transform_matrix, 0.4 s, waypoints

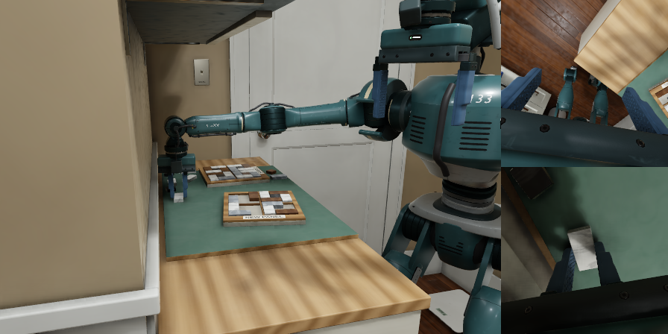R 505 -612 33, 0 0 -100, -85 52 0, 28. L 480 96 335, 0 0 -100, 0 -100 0, 110. Base. Camera 1024 361 398, -62 -74 -25, -77 64 -1
right matrix: -0.522 -0.853 0.002 0.505 -0.853 0.522 0.001 -0.612 -0.002 -0.001 -1.000 0.033; gripper: 0.028
left matrix: 1.000 0.001 0.000 0.480 0.001 -1.000 0.000 0.096 0.000 0.000 -1.000 0.335; gripper: 0.110
base: 0.000 0.000 0.000

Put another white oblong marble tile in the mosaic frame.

right matrix: -0.521 -0.854 0.002 0.505 -0.854 0.521 0.001 -0.612 -0.002 -0.001 -1.000 0.044; gripper: 0.021
